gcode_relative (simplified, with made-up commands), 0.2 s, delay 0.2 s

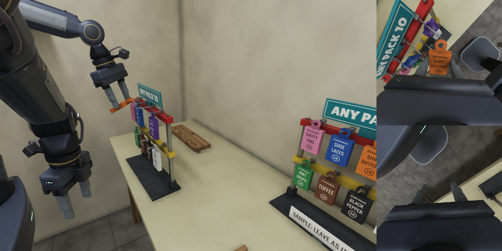R 292 1 198, -1 0 -100, 58 82 0, 60. L 473 227 381, 24 -8 -97, -80 -58 -15, 50. Base. Camera 353 -471 559, 45 81 -38, 87 -49 -2

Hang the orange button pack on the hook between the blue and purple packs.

T2 G91 G1 X-1.9 Y-3.1 Z-11.8 A-4.2 B-5.0 C5.4 S45.8
